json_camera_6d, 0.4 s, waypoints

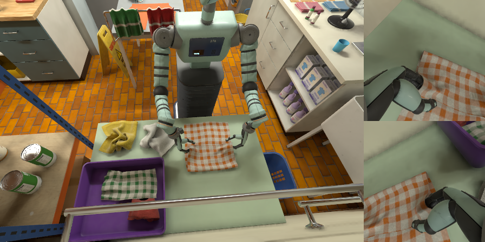R 53 134 878, 88 17 45, -29 93 22, 25, tips 13 21 105, 18 58 105, 3 58 105. L 252 119 890, -89 27 37, -38 -89 -26, 24, tips 13 -21 104, 17 -58 105, 3 -58 105. Base. Camera 1716, 1 -50 -86
{"right": {"position": [0.053, 0.134, 0.878], "rotation": [0.383, 0.328, -0.864, -0.294, 0.929, 0.223], "gripper": 0.025, "thumb": [0.013, 0.021, 0.105], "index": [0.018, 0.058, 0.105], "middle": [0.003, 0.058, 0.105]}, "left": {"position": [0.252, 0.119, 0.890], "rotation": [-0.260, 0.372, -0.891, -0.379, -0.888, -0.261], "gripper": 0.024, "thumb": [0.013, -0.021, 0.104], "index": [0.017, -0.058, 0.105], "middle": [0.003, -0.058, 0.105]}, "base": [0.000, 0.000, 0.000]}

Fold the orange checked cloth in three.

{"right": {"position": [0.055, 0.129, 0.875], "rotation": [0.383, 0.328, -0.863, -0.294, 0.930, 0.223], "gripper": 0.037, "thumb": [0.013, 0.012, 0.105], "index": [0.018, 0.066, 0.106], "middle": [0.003, 0.066, 0.105]}, "left": {"position": [0.251, 0.115, 0.888], "rotation": [-0.260, 0.372, -0.891, -0.378, -0.888, -0.261], "gripper": 0.039, "thumb": [0.013, -0.012, 0.105], "index": [0.017, -0.067, 0.105], "middle": [0.003, -0.068, 0.105]}, "base": [0.000, 0.000, 0.000]}
